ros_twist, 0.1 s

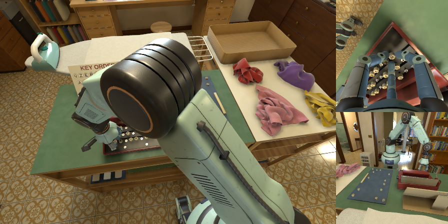R 347 404 874, 7 0 -100, 97 22 7, 18, tips 0 -16 147, 15 8 146, -16 8 146. Base. Head -8 56. Camera 43 200 1515, 55 -8 -83, -14 -99 0

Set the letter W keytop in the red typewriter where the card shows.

twist: {linear: {x: 0.001, y: 0.000, z: 0.018}, angular: {x: 0.00, y: 0.00, z: -0.30}}
gripper: {position: 0.020}
thumb: {thumb_x: 0.000, thumb_y: -0.014, thumb_z: 0.000}
index: {index_x: 0.000, index_y: 0.000, index_z: 0.000}
middle: {middle_x: 0.011, middle_y: 0.001, middle_z: -0.001}
cmd_vel: {linear: {x: 0.000, y: 0.000}, angular: {z: 0.00}}
head: {pan: 0.00, tilt: 0.00}
